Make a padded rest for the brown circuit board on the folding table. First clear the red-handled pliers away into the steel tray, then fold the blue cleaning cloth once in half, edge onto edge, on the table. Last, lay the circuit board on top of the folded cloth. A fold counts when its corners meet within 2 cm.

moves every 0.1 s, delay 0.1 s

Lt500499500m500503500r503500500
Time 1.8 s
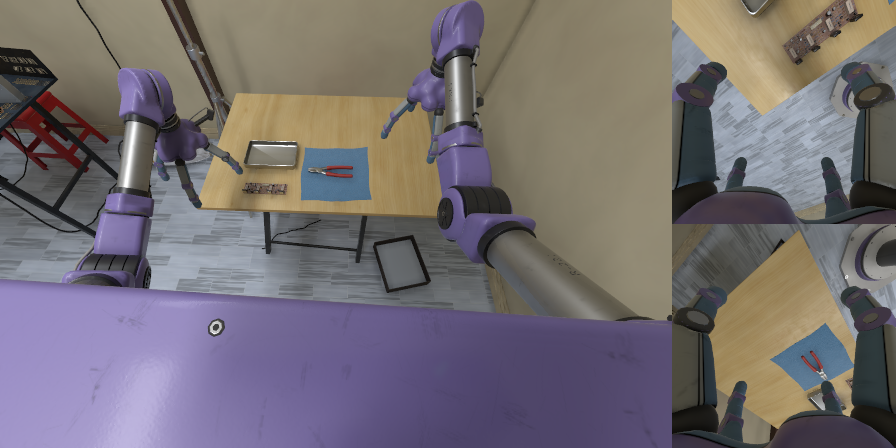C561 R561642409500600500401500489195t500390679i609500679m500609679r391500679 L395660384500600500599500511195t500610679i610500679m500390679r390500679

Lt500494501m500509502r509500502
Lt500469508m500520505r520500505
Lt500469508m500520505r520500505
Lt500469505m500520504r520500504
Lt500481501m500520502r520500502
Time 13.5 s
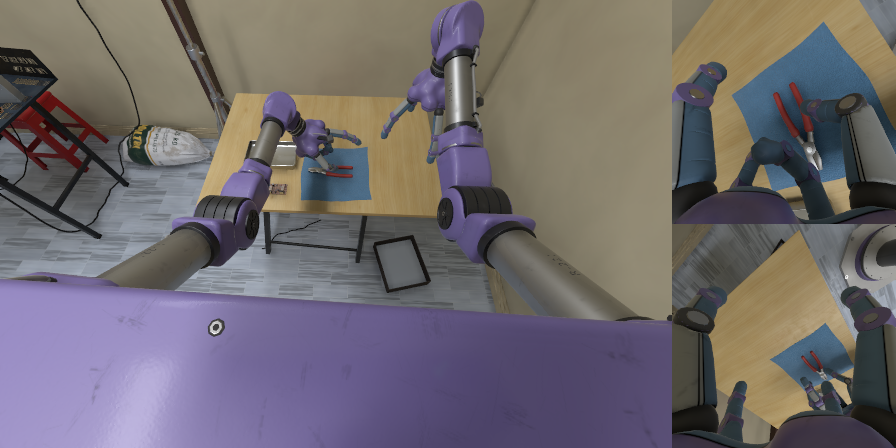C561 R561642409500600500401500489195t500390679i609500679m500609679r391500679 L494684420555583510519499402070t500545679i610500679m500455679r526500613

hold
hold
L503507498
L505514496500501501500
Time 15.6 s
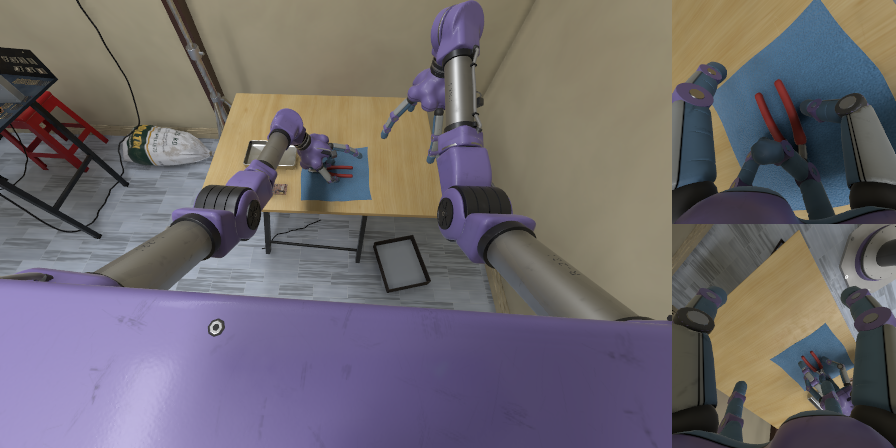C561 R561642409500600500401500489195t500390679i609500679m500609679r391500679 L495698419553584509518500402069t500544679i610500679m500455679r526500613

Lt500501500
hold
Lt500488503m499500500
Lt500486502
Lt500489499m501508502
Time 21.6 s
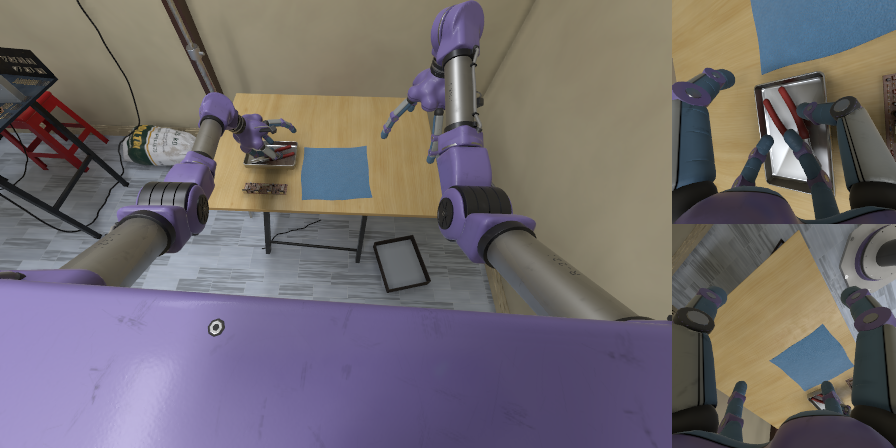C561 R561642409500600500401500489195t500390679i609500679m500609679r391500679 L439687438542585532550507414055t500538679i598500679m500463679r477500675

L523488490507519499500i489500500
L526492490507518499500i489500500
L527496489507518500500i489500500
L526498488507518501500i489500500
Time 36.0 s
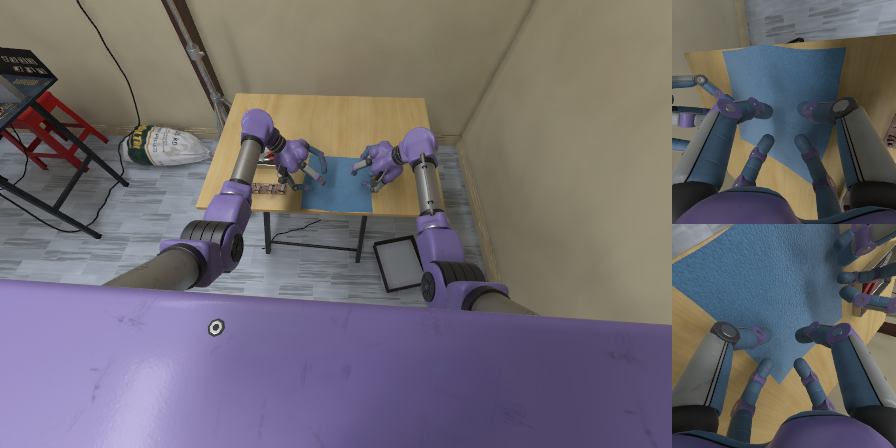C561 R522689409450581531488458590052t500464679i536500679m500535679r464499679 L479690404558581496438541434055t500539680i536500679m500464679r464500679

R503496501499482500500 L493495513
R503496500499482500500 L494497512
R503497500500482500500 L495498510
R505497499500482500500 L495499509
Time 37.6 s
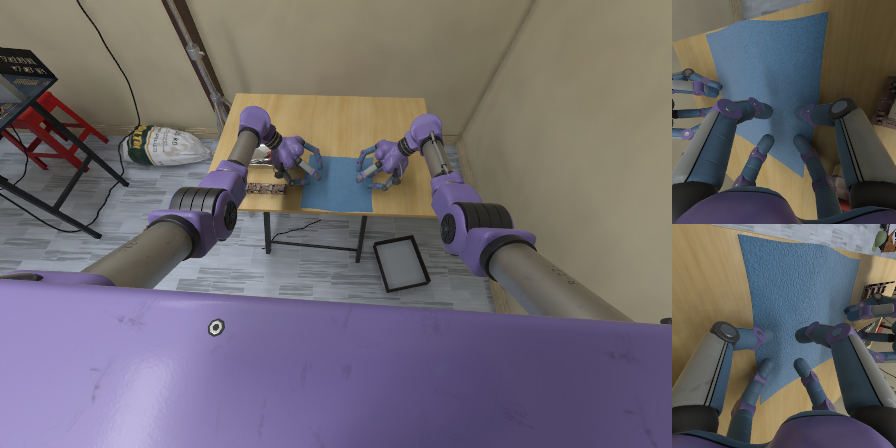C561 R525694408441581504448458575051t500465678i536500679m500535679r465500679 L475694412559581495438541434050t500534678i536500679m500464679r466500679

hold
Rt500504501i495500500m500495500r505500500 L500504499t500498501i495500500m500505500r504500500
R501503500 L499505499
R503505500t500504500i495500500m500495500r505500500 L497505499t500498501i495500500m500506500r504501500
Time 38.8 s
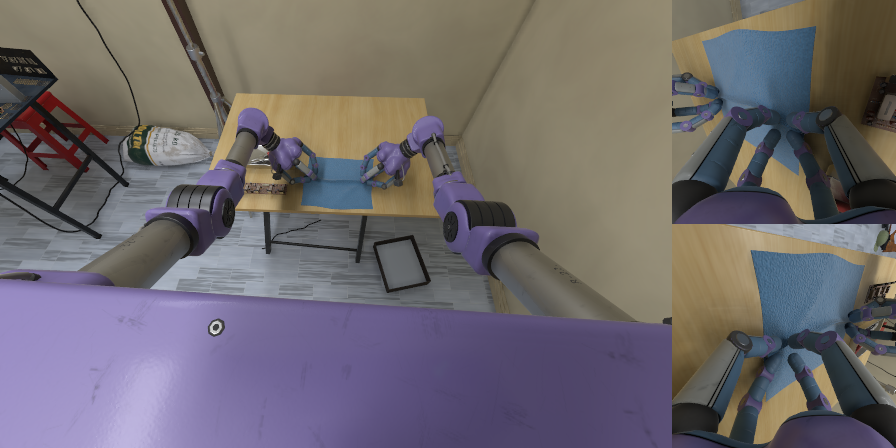C561 R527696408441581505448458575019t500482678i521500679m500521679r480501679 L473696412558581496438541434018t500518678i521500679m500480679r480498678

R502504500t500503501i494500500m500494500r504499500 Lt500498501i495500500m500505500r503502501
R502504499t500502501i495500500m500495500r504499501 L498504499t500498501i496500500m500505500r503501501
R501504499t500503501i494500499m500494499r504498500 L498504499t500498501i496500500m500505500r503501501
R501505499t500503501i494500499m500494499r505497500 L498504499t500498502i495500500m500505500r504502501
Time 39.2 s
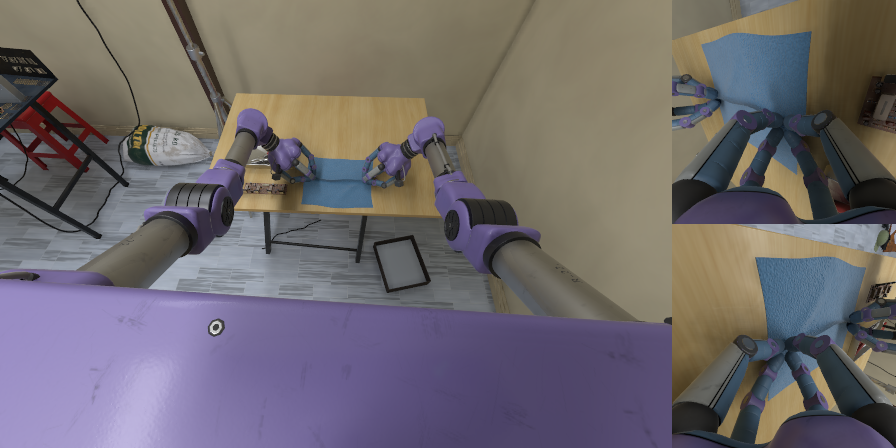C561 R528697408441581505448458575007t500488678i515500679m500515679r485503679 L472697412559581496438542434007t500512677i515500679m500486679r486498678

Rt500503501i494500500m500494500r506497500 Lt500498501i495500500m500506499r504503500
R500504499t500499500i494500499m500494499 L499504499500500500500t500496501i494500500m500507499r501503500
Rt500498500i491500500m500491500r501496499 L500505499t500495500i493500499m500508500
Ri490500499m499490499 Lt500500499i491500500m500509500
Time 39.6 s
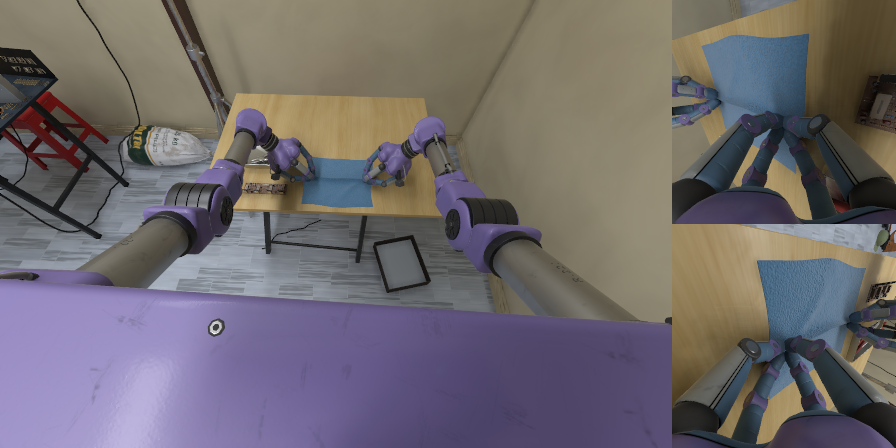C561 R528696408441581505448458575004t500489679i512500681m501512681r487504681 L472697412559581496438542434002t500510679i513500681m500488681r486496680

Rt500501500i489500498m499489498r504496498 L501504499t500501499i490501499m500511498
R500504498t500512493i477500484m500477484r522497488 Lt500497499i490501498m500508496r504504498
Rt500523485i461500467m500461467r538497474 L500504498t500484492i477500483m500525483r521503488
Rt500532476i451501452m501451452r548497459 Lt500473483i461500467m500541467r536503474
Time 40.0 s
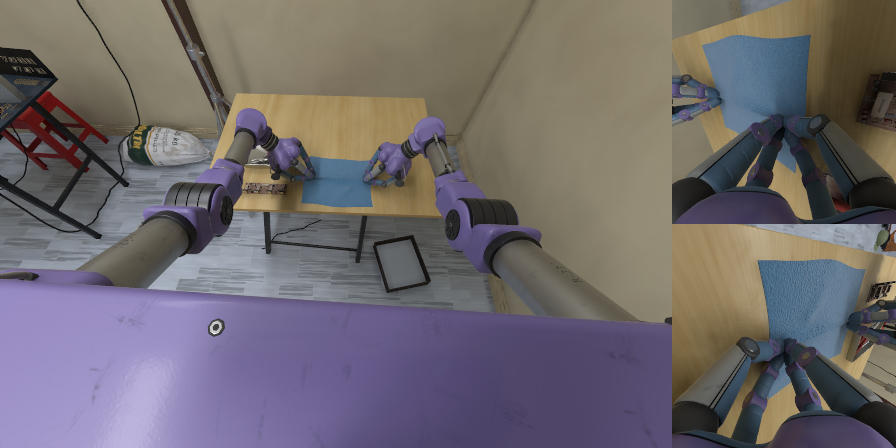C561 R528697408441581505448458575001t500489678i509500682m500510683r488503680 L472696412559581496438542434001t500510680i510500683m500490683r485496680

Ri452500456m500452455r547497460 Lt500466474i452501453m501551454r546504461
R500503499t500530477i453500457m500452456 Li453501456
Lt500468475
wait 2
R500495499 L500494499
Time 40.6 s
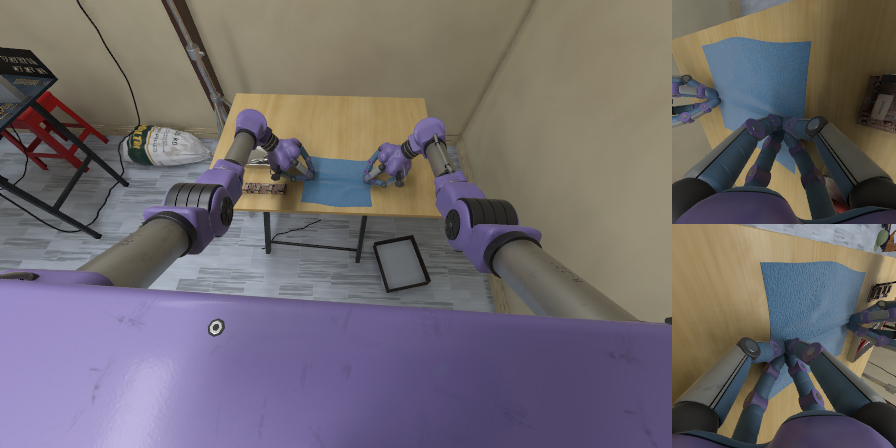C561 R528697408441581505448458575000t500491678i509500681m500510681r489504679 L472697412559581496438542434000t500508679i509499681m499490682r486495679

R500487500 L500486500
R500477501 L500477501
R500471502 L500471502t500470478i456501461m501548460r543505466
R500467502499500500500 L500467502t500475483i462501469m501541468r536505473
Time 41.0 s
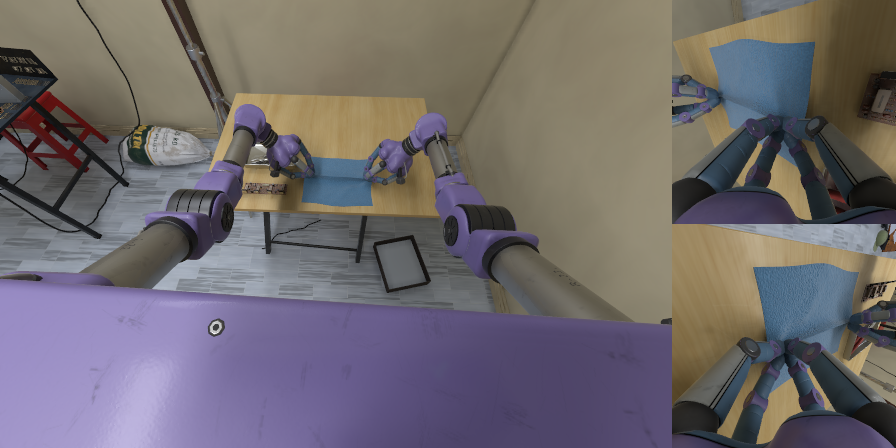C561 R528692408441581505448458575000t500491678i509500681m500510681r489504679 L472692412559581496438542434000t500508678i509499681m499491682r486495679

R500467502 L500467502499500500500t500472480i458501465m501545463r540505469
R500467503 L500467502t500469477i455501459m501549458r544505464
R501467504 L500467503t500468476i453501457m501551456r545505462
R501467506 L500468506
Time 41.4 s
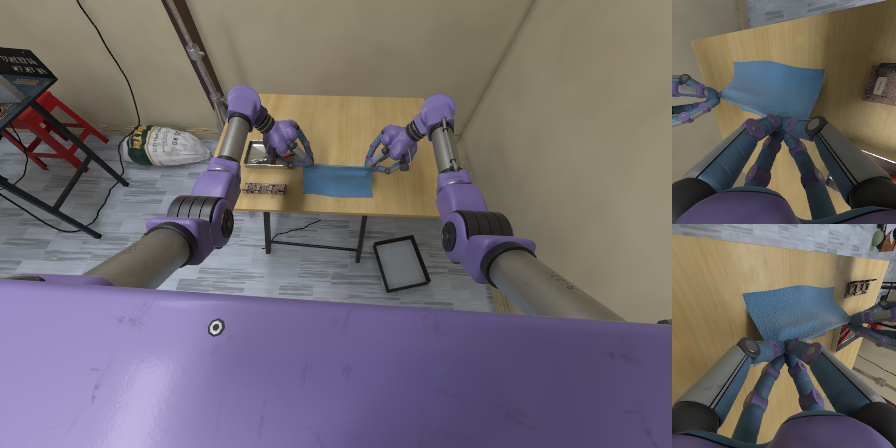C561 R528678409442581504448459575000t500491678i509500681m500510681r489504679 L472677413558581496438541433000t500508679i509499681m499491682r486494679

R501469509500499500500 L500469510
R501474513 L500473513t500470478i456501461m501548459r543506465
R501479516 L501479516t500475483i462501470m501541469r536506474
R502486516 L501486517t500481488i470501478m501533477r529506481
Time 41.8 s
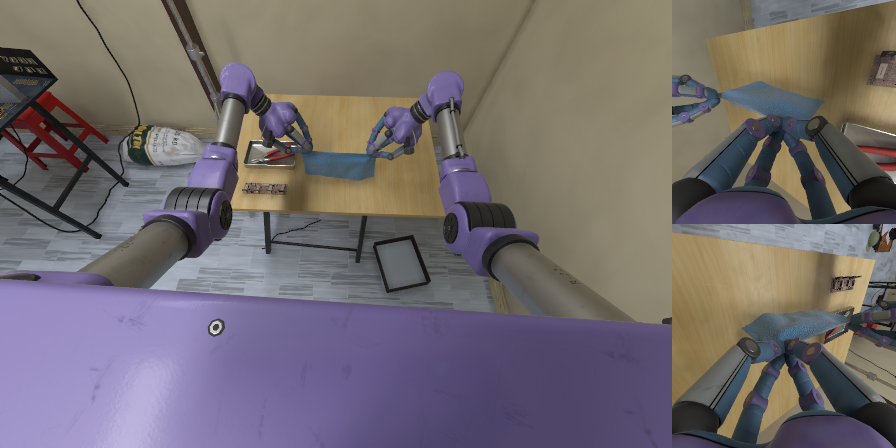C561 R528664413442581504448459575000t500491678i509500681m500510681r489504679 L472664417559581496438541433000t500508679i509499681m499491682r486494679

R502491515 L501491515t500484490i475501482m501528481r524505485
R501495509 L500496509
Lt500484490i474501482
hold
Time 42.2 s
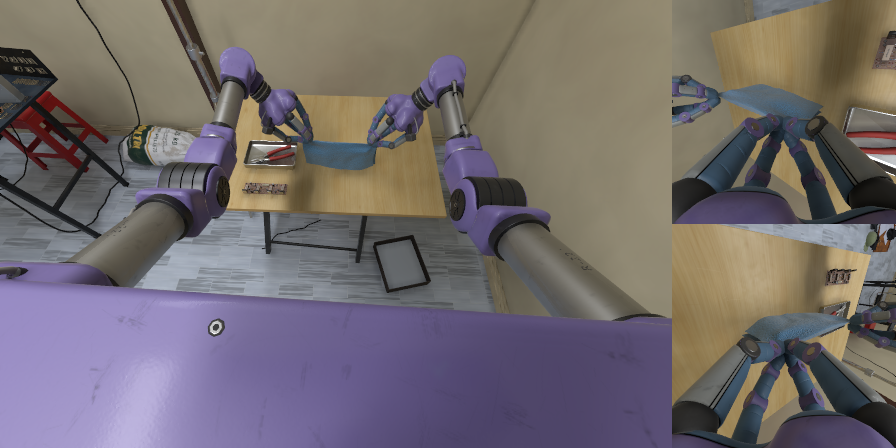C561 R529660418441581503448459575000t500491678i509500681m500510681r489504679 L473660423559581495438541433000t500508679i510499681m499490682r486495679

L500500500m501529482
hold
hold
hold
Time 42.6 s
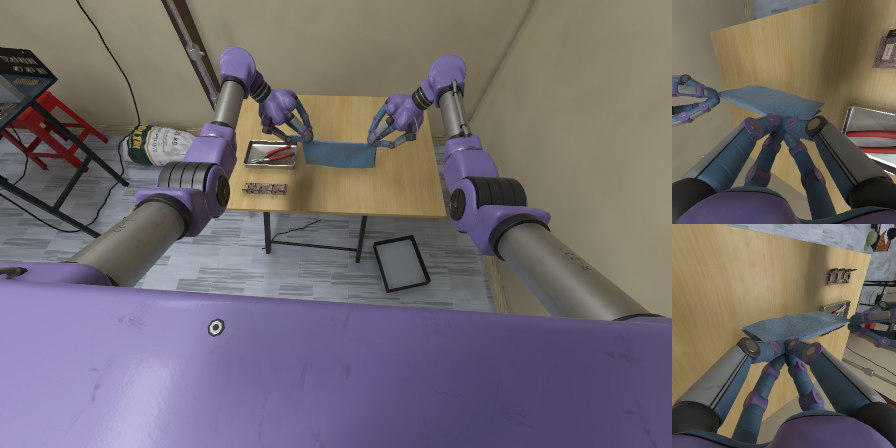C561 R529660418442581504448459575000t500491678i509500681m500510681r489504679 L473660423559581495438541433000t500508679i510499681m499490682r486495679

hold
hold
hold
hold
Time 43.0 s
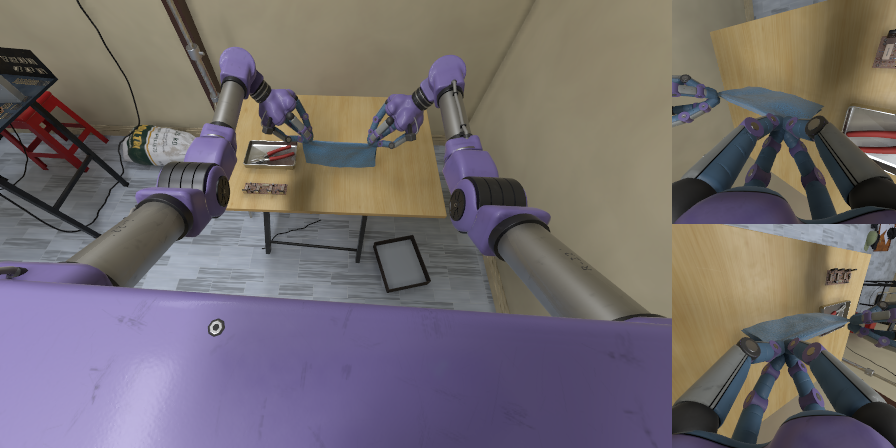C561 R529660418442581504448459575000t500491678i509500681m500510681r489504679 L473660423559581496438541433000t500508679i510499681m499490682r486495679

hold
hold
hold
hold
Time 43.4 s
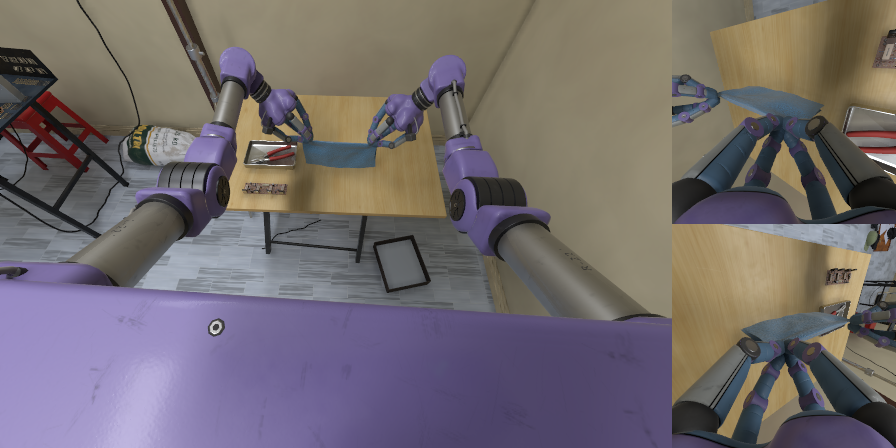C561 R529660418442581504448459575000t500491678i509500681m500510681r489504679 L473660423559581495438541433000t500508679i510499681m499490682r486495679

hold
hold
hold
R500507497 L499506497
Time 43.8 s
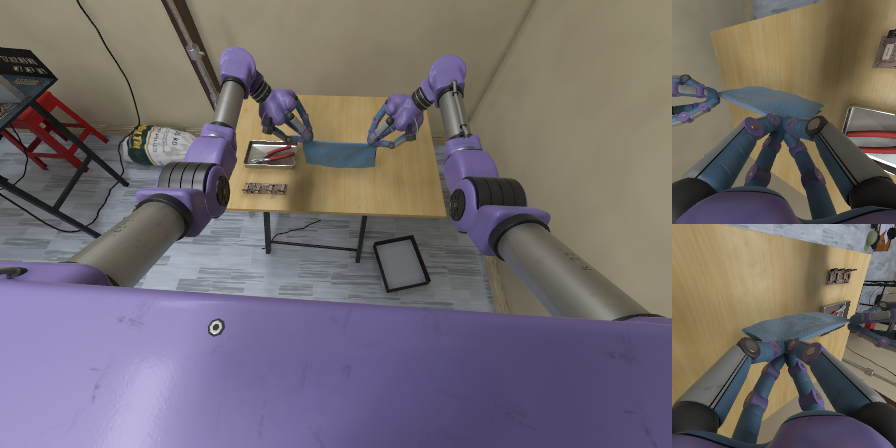C561 R529660418442581504448459575000t500491678i509500681m500510681r489504679 L473660423559581495438541433000t500508679i510499681m499490682r486495679

R500514493 L499514492
R499520487 L499520486
R499521483 L499521483
R499521478 L498521479
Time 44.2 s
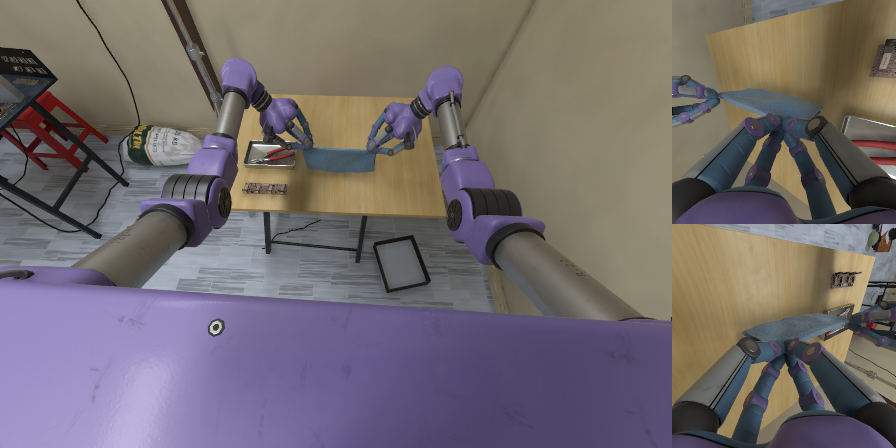C561 R529666414442581504448459575000t500491678i509500681m500510681r489504679 L472666418558581496438541433000t500508679i510499681m499490682r486495679

R498520477 L498520477
R498520476 L498519476
R499519476 L498519476
R499519476 L498519476
